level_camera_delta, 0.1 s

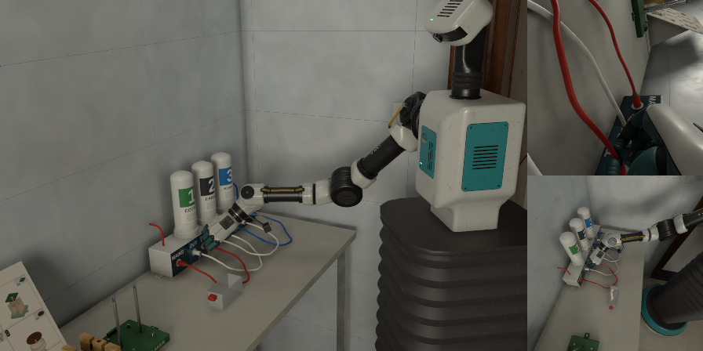R -209 793 1572, -56 77 30, -50 -2 -87, 0, tips 19 35 106, 19 55 107, 7 44 69, -10 41 62, -21 40 56. Base. Camera 1646, -1 33 95, 100 4 0

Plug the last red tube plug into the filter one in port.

R490494509501501501500t499509496i501491497m500500497r500500497l500501498 B500500500
